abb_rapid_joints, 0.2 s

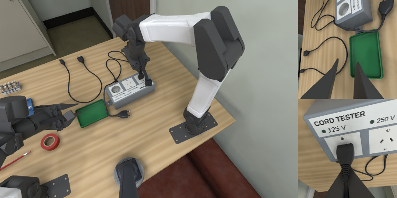R joints 24 2 112 47 100 16, 359 -188 82, 37 -2 -93, -9 99 -6, 0. L joints 28 -40 156 15 75 103, 263 95 114, 53 -57 -63, -70 13 -70, 30. Camera -97 -28 631, 48 -22 -85, -41 -91 0
T_ROB_R: MoveAbsJ [23.6,1.8,111.7,46.7,99.8,16.1], vmax, fine, tool0;
T_ROB_R: g_MoveTo 0.1;
T_ROB_L: MoveAbsJ [28.1,-40.3,156.0,14.7,75.0,102.8], vmax, fine, tool0;
T_ROB_L: g_MoveTo 30.0;

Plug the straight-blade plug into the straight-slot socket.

T_ROB_R: MoveAbsJ [23.6,1.8,111.7,46.8,99.8,16.1], vmax, fine, tool0;
T_ROB_R: g_MoveTo 33.9;
